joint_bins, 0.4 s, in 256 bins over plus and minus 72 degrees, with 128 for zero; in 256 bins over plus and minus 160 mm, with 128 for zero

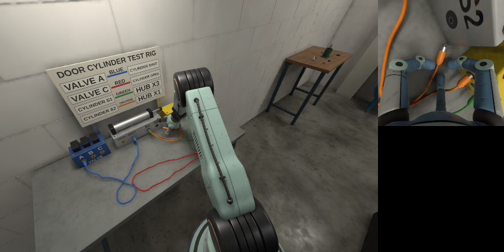R joints 38 50 89 -114 -18 154, 558 -369 13, 51 -9 -85, 25 -93 26, 26, tips 0 -21 132, 18 11 132, -19 10 132. Torso joints 305. Base. Camera 19 143 704, 44 -59 -68, -80 -59 0

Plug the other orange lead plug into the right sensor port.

128 130 127 130 128 126 50 128 127 129 128 128 128 128 129 128 128 128 128 128
